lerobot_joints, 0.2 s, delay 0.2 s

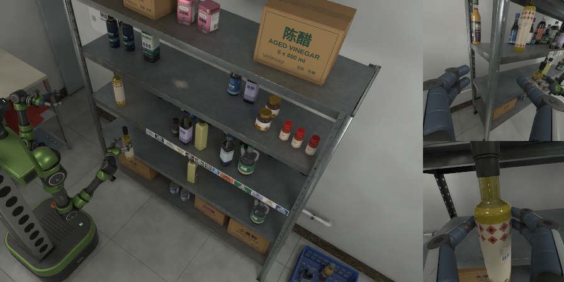R joints 12 -7 129 67 -58 38, 603 -219 788, 100 -2 0, -2 -100 1, 52, tips 0 -35 144, 12 34 146, -12 34 146. L joints 35 24 137 105 -99 75, 507 233 976, 84 -53 -9, -53 -85 0, 82, tips 0 50 145, 12 -49 147, -12 -49 147. Torso joints 272. Base. Camera -385 -1367 2442, 59 31 -74, 54 -84 8
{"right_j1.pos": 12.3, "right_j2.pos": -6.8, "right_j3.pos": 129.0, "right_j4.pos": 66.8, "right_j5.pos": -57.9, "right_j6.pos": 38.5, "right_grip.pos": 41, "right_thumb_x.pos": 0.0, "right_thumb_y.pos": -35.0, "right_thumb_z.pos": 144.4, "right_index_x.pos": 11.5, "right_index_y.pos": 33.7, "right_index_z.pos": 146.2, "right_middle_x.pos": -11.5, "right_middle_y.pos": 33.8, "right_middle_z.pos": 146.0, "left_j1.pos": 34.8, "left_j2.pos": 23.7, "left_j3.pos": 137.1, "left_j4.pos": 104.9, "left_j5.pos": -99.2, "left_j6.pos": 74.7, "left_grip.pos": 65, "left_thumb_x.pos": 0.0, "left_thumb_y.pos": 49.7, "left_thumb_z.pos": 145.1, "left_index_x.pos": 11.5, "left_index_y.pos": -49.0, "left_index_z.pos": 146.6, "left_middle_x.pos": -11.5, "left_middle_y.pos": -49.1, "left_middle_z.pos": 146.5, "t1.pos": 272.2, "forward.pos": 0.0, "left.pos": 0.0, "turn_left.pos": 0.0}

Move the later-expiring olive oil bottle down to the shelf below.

{"right_j1.pos": 11.0, "right_j2.pos": -2.2, "right_j3.pos": 124.5, "right_j4.pos": 65.3, "right_j5.pos": -56.6, "right_j6.pos": 39.4, "right_grip.pos": 29, "right_thumb_x.pos": 0.0, "right_thumb_y.pos": 4.5, "right_thumb_z.pos": 128.6, "right_index_x.pos": 11.5, "right_index_y.pos": 0.8, "right_index_z.pos": 135.2, "right_middle_x.pos": -11.5, "right_middle_y.pos": 0.8, "right_middle_z.pos": 135.0, "left_j1.pos": 34.8, "left_j2.pos": 23.7, "left_j3.pos": 137.1, "left_j4.pos": 104.9, "left_j5.pos": -99.2, "left_j6.pos": 74.6, "left_grip.pos": 65, "left_thumb_x.pos": 0.0, "left_thumb_y.pos": 50.1, "left_thumb_z.pos": 145.0, "left_index_x.pos": 11.5, "left_index_y.pos": -48.7, "left_index_z.pos": 146.7, "left_middle_x.pos": -11.5, "left_middle_y.pos": -49.6, "left_middle_z.pos": 146.5, "t1.pos": 272.4, "forward.pos": 0.1, "left.pos": -0.1, "turn_left.pos": 0.0}
